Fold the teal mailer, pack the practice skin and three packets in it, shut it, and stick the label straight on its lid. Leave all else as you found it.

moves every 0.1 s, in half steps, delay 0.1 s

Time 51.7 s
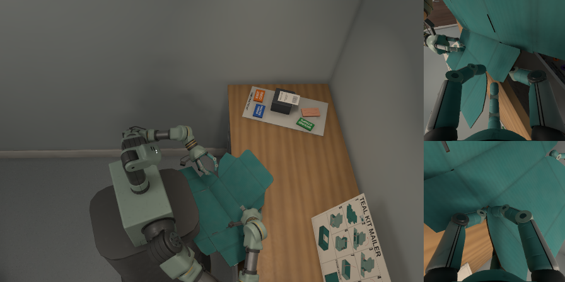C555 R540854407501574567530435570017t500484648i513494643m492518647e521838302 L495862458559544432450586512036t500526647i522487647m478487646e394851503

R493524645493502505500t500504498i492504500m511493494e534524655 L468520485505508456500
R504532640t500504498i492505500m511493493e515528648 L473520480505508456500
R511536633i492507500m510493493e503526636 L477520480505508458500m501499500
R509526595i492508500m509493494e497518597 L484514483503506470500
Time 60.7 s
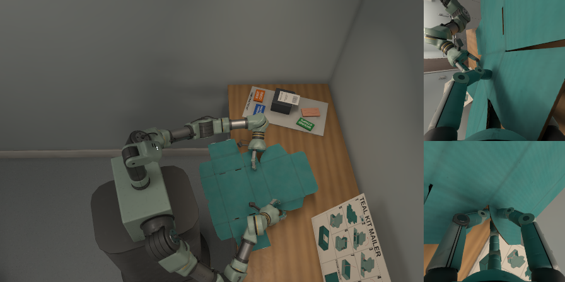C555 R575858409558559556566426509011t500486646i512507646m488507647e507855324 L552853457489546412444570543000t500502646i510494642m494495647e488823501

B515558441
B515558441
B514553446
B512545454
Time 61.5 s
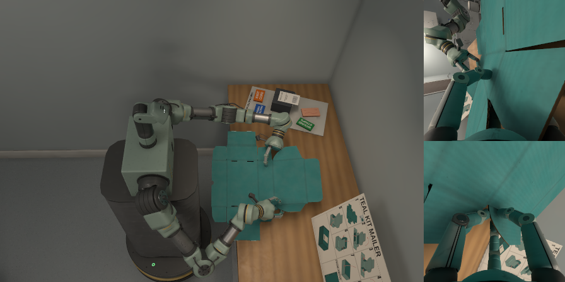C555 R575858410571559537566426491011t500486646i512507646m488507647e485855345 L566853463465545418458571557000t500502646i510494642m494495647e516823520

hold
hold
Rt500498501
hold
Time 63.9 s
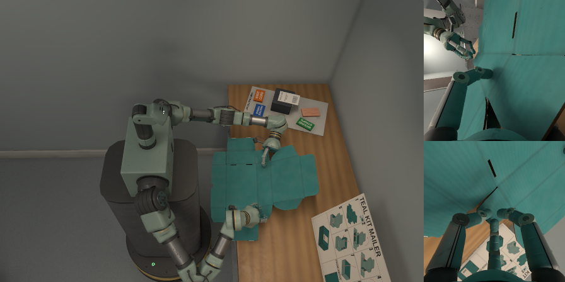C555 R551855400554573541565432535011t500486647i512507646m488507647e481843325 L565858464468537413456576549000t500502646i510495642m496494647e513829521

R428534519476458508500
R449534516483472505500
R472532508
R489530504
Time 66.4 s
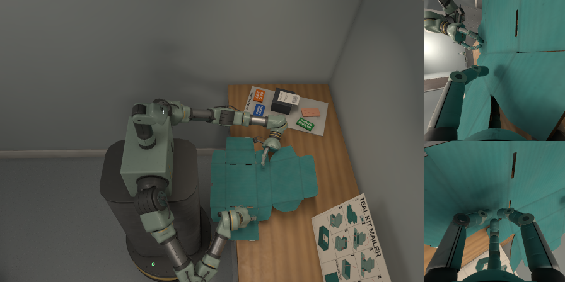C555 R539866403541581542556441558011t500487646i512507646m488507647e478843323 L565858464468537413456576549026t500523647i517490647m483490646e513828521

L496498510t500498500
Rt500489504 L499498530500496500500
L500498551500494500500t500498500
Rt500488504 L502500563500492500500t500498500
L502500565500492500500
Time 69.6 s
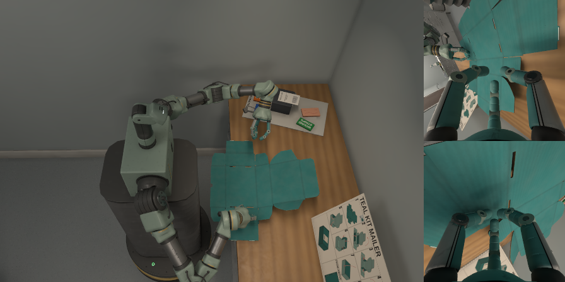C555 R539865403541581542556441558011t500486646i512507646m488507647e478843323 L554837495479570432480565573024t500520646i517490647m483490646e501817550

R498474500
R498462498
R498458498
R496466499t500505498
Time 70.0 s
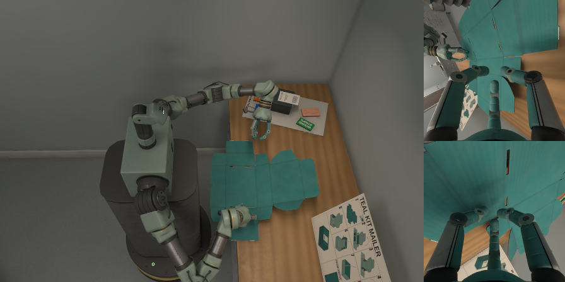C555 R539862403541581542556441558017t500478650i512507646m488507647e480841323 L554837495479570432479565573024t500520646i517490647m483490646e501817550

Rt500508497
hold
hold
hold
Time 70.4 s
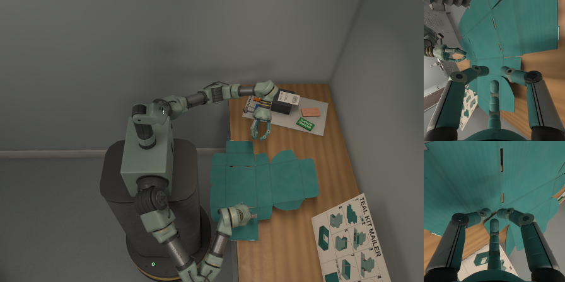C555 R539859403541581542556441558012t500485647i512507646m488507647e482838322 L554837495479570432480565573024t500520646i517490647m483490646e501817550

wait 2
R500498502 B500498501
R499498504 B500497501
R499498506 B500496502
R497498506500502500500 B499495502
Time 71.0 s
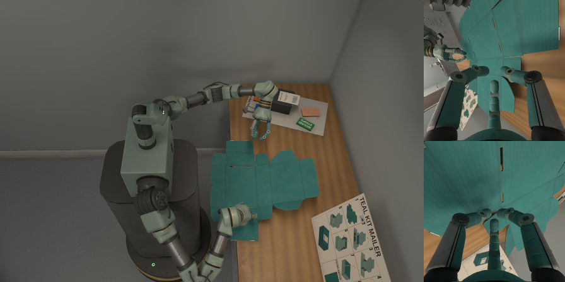C555 R539859403541581542556441558012t500486647i512507646m488507647e483838322 L554837494480570432479565573024t500520646i517490647m483490646e501817550

R496498510 B499494502
R496498512 B499493503
R496498514500502500500 B499491504
R498498516e511512520 B499490504
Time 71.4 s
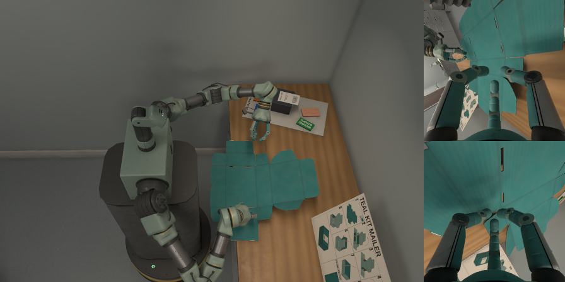C555 R539859403541581542556441558012t500486647i512507646m488507647e484839321 L553837493480570432479565573024t500520646i517490647m483490646e500817548

R498496516502502500500 B500490504
R497496518502502500500 L498498498 B500489504
R499498520 B499488505
R497498522500502500500 B498487505
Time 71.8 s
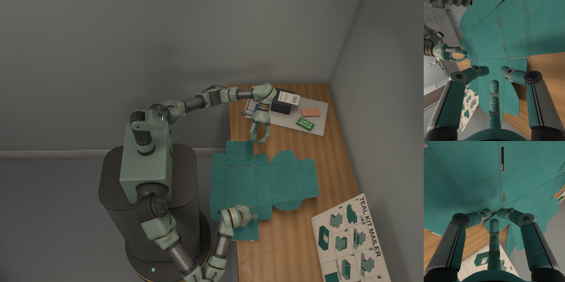C555 R539859402541581542557441558012t500486647i512507646m488507647e487840320 L553837490481570431478565573024t500520646i517490647m483490646e498817544

R496496524500504498500 B499486506
R494496523 B499486506
R498498524500504500500 B499485506
R498498526 B499485506
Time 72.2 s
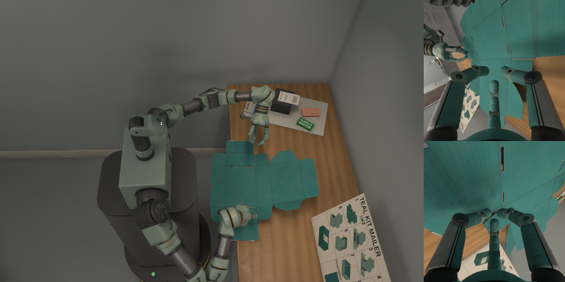C555 R539859402541581542556441558012t500486647i512507646m488507647e491842319 L551837486482570431476565572024t500520646i517490647m483490646e496817540

R498498526500504500500 B499484507
R498498528 B498484507
R496498528500504500500 B498483507
R495496530 B499483507
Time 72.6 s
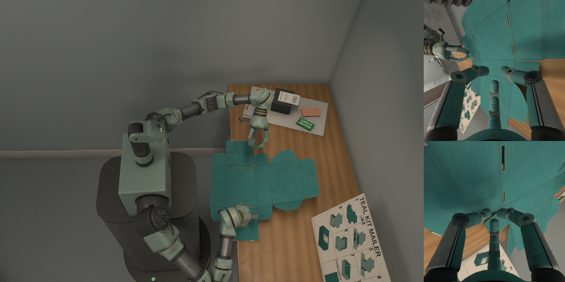C555 R539859402541581542556441558012t500486647i512507646m488507647e496843318 L550837481484570431475565572024t500520646i517490647m483490646e493817534

R496496528500504500500 B499483507
R497498530 B498483507
R497498530500504500500 B498483507
R495498530e512512538 B499483507
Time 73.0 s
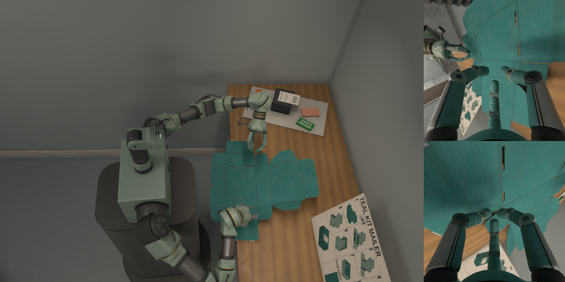C555 R539859402541581542556441558012t500486647i512507646m488507647e501844317 L548837476485570430473565571024t500520646i517490647m483490646e491817528

R496496528500504500500 B499483506
R498498528 B499484506
R498498526500504500500 B499484507
R496498528 B499484507
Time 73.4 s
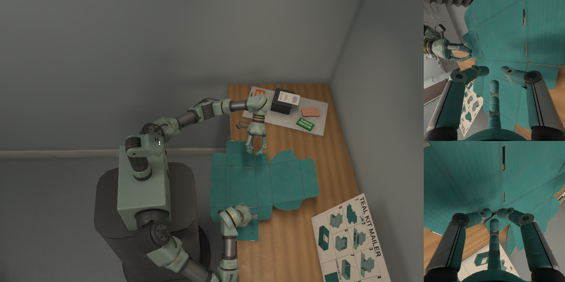C555 R539859402541581542556441558012t500486647i512507646m488507647e506845317 L547837471486570430472565571024t500520646i517490647m483490646e489817522

R496496526500504498500 B498484506
R496496526 B498485506
R496496524500504500500 B499486506
R496498524 B499487506
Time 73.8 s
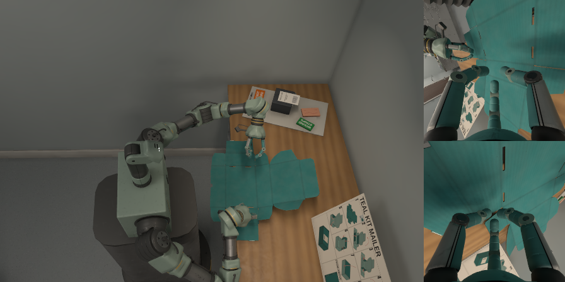C555 R539859402541581542556441558012t500486647i512507646m488507647e509846317 L546837467488570430471565570024t500520646i517490647m483490646e487817516

R499498522 B499487505
R497498522500502500500 B499488505
R497496518 B499489504
R498496516500502498500 B499490504
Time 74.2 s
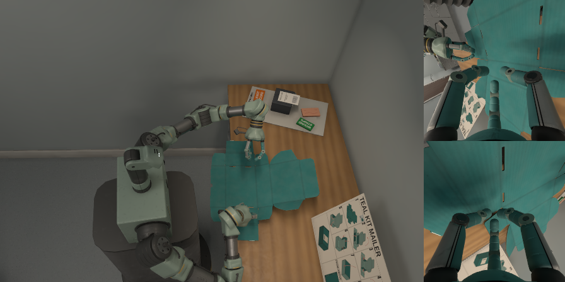C555 R539859402541581542556441558012t500486647i512507646m488507647e512846317 L545837464489570430470565570024t500520646i517490647m483490646e485817512

R496496515500502500500 B499491504
R496498515500502500500 B499492504
R496498514500502500500 B500493503
R498498510 B500494502
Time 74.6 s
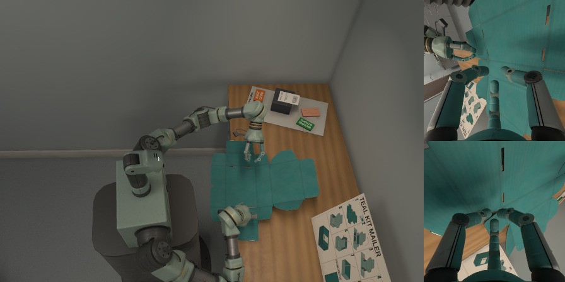C555 R539859402541581542556441558012t500486647i512507646m488507647e514846317 L545837461490570430469565569024t500520646i517490647m483490646e484817508

R499498508 B500495502
B500496502
R497496504
B499499500
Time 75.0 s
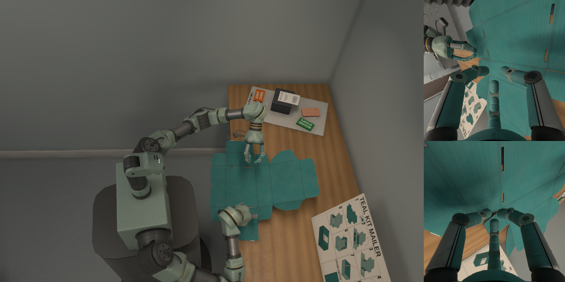C555 R539859403541581542556441558012t500486647i512507646m488507647e515846317 L545837460490570430468565569024t500520646i517490647m483490646e483817506

hold
hold
hold
hold
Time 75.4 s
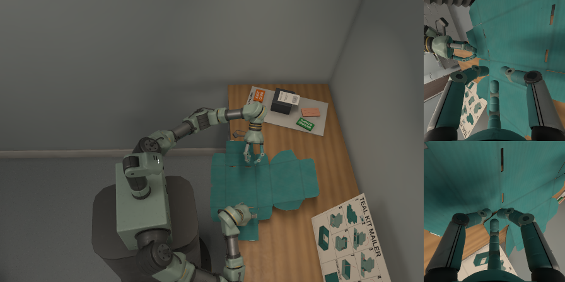C555 R539859403541581542556441558012t500486647i512507646m488507647e515846317 L544837460490570429469565569024t500520646i517490647m483490646e483817506

hold
L496498497502498500500
L495502495503494505500
L491508491507488509500
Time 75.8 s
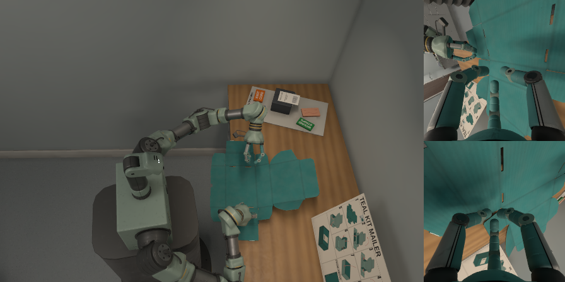C555 R539859403541581542556441558012t500486647i512507646m488507647e515846317 L544837460490571430468565569024t500520646i517490647m483490646e483817506

L490514486508480513500e495520495
L488520484512470516500e489530494
L485526479515462521500e483538493
L481530477517454523500e479540495
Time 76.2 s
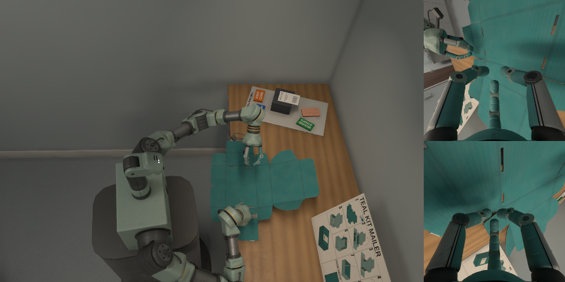C555 R539859403541581542556441558012t500486647i512507646m488507647e515846317 L543840458493573433454558568024t500520646i517490647m483490646e481820506

L479530476517446523500e477542494
L479528476515438523500e470546495
L479524476511432522500e466546495
L479520476507428519500e462546496
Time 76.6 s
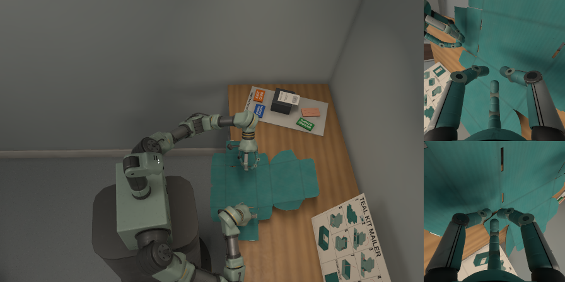C555 R539859403541581542556441558012t500486647i512507646m488507647e515846317 L540846454504579439428544553024t500520646i517490647m483490646e477827506

L479514478503426517500e460546496
L479508478500426512500e458544495
L479502480496428510500e458542495
L478496482491432507500e458536495
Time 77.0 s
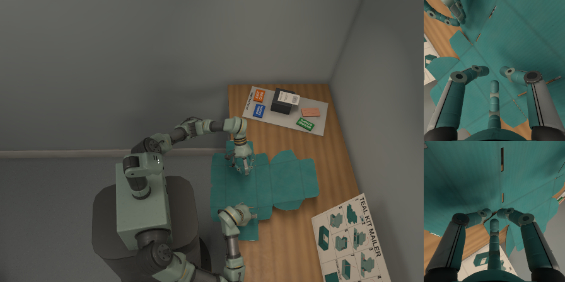C555 R539859403541581542556441558012t500486647i512507646m488507647e515846317 L538849451521582446408536519024t500520646i517490647m483490646e470834506

L480492487487438504500e462534494
L481490489488444502500e466528495
L483488489488454502500e472524496
L485488492488464500500
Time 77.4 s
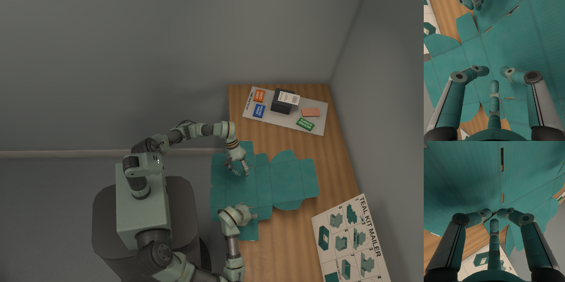C555 R539859403541581542556441558012t500486647i512507646m488507647e515846317 L535848449537579452407533483024t500520646i517490647m483490646e463840505

L489490494490474498500
L493492495
L496494497498494500500
L498496498
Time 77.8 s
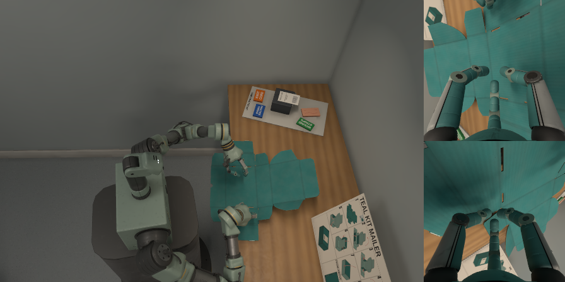C555 R539859403541581542556441558012t500486647i512507646m488507647e515846317 L534847449544576453411532468024t500520646i517490647m483490646e459842505

hold
hold
R523502471509484495500 L502506486t500508500i507496500m493496500
R550506443520470491500 L506514473t500516500i514492500m486492500
R576510419528458486500 L508522461m487492500
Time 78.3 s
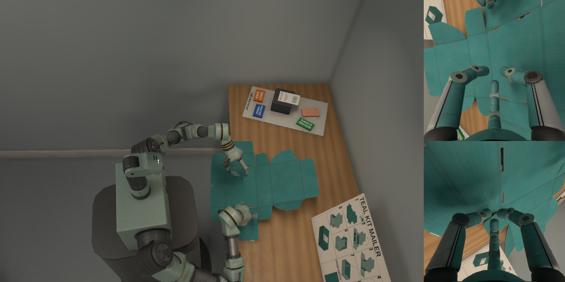C555 R540859402540580544555441559012t500486647i512507646m488507647e515847316 L534847449544577453411532468026t500521646i518490647m482490646e459843505

R589508413533452483500 L509524455e518530460
R603506425534454479500 L509530457e515534458
R620504460529458480500e491478452 L504538464e505538458
R632504495527464482500e527482510 L501546470e494540459
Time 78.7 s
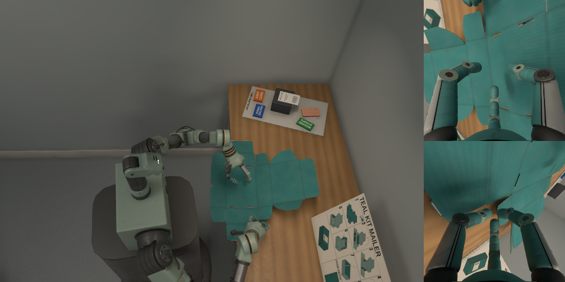C555 R553861390531569565535428560012t500486647i512507646m488507647e505847294 L536851442544577453411532468055t500536646i530482647m469482646e461847500

R643504517525466484500e552482555 L498550473e488542460
R624506522523470485500e553488573 L498544475e488536464
R581502515 L497528483e492524474
hold
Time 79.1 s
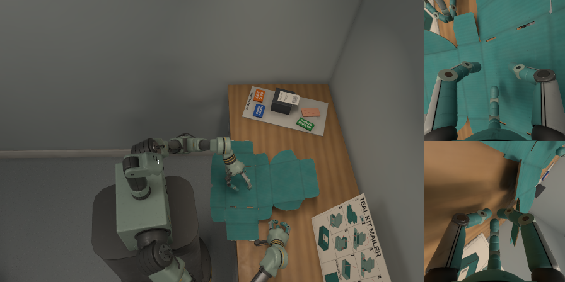C555 R576862391521556580516417553012t500486647i512507646m488507647e511844298 L536859437544577453411532468056t500536646i531482647m469482646e460854493

R508496501
hold
R498498500
hold
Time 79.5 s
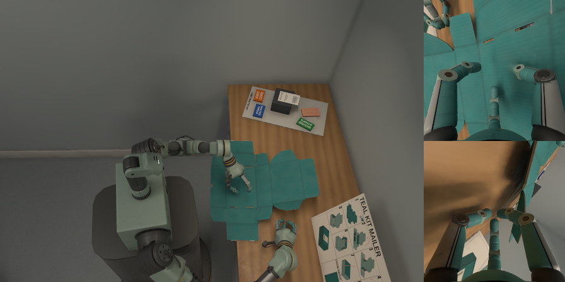C555 R581862391520553583512415551012t500486647i512507646m488507647e513843302 L536861436544577454411532468056t500536646i531482647m469482646e459855492

hold
hold
hold
R496498499 L498498502
hold
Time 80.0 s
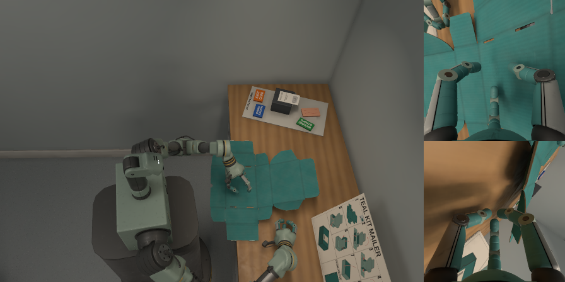C555 R581862392520553582512415551012t500486647i512507646m488507647e513843302 L536861436544577453411532468056t500536646i531482647m469482646e459855492

hold
hold
R498498512 L498504500
R500498526 L498510500
R500498538 L498516498
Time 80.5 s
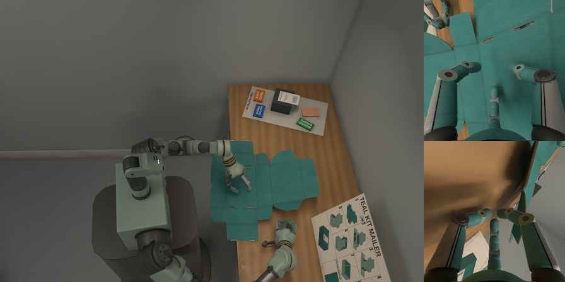C555 R580863392520553582512415552012t500486647i512507646m488507647e513843302 L536861436544577454411532468056t500536646i531482647m469482646e459855492

R500498540 L498518500
R500498540 L500518500
R500496540 L498518500
R500498540 L500522500t500501501
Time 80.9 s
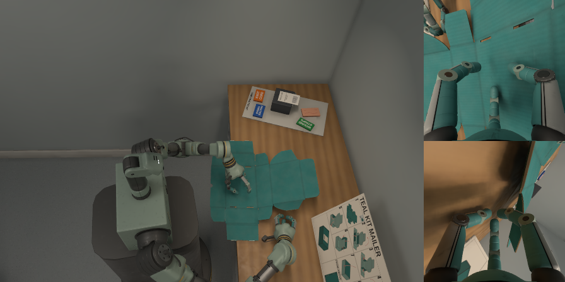C555 R581863398520553582512415552012t500486647i512507646m488507647e514844307 L536864436544576453411532468055t500535646i531482647m469482646e457857491

R500498540 L500528502
R500494540 Lt500503502m498502501
R500484540 Lt500505503m497503501
R499478542 L504526503
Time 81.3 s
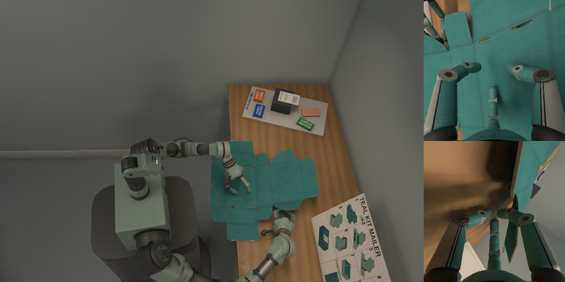C555 R580863405520553582512415552012t500486647i512507646m488507647e516844312 L535865436544576452411532467053t500532645i531482647m471479646e456857490

R497476542500498500500 Lt500507503m496504501
R496474540502492500500 L504526503t500508503m495505501
R494472538502484500500 Lt500509503
R489472533500474500500i502503502 Lm494506501
